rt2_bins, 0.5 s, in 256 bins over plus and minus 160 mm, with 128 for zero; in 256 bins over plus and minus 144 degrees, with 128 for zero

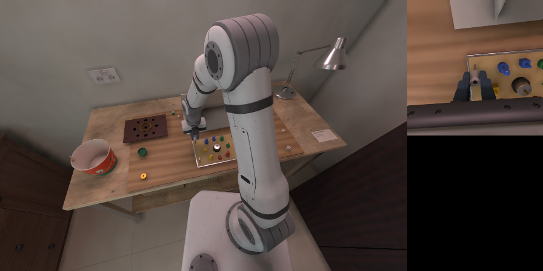R 444 239 905, 0 0 -100, 31 -95 0, 16. Base. Head 5 54. Camera -3 156 1543, 59 5 -81, 8 -100 0

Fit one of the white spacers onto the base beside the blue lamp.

0 128 128 96 128 128 128 255 128 128 128 128 128
